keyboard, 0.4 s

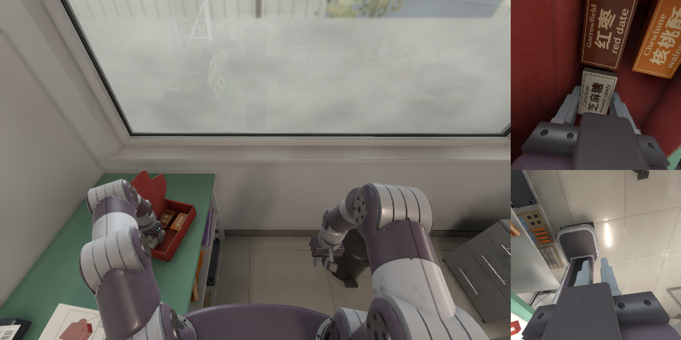R 230 733 289, -2 99 -12, 100 2 0, 20. L -453 839 440, -15 99 3, 95 15 -26, 55. Base. Camera 871, 0 69 72, 100 0 0

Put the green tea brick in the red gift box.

L> a1 f1 z14
